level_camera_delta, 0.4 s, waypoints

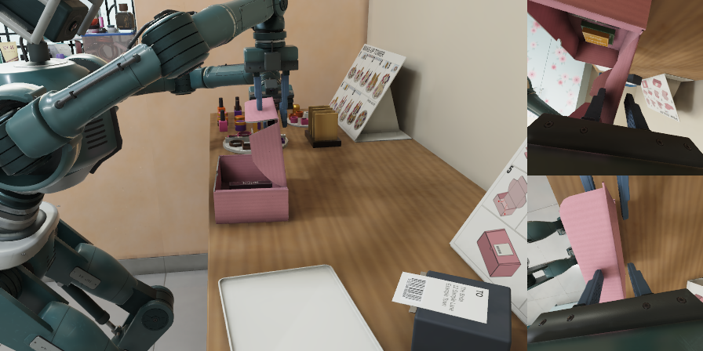R 12 226 1009, 1 100 -1, 100 -1 10, 44. L 20 291 1100, 8 42 -90, 100 -1 8, 34. Base. Camera 1259, -1 36 93, 100 3 0

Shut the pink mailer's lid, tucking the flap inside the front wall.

R500504501501501500499 L497489537500500501520 B500500500
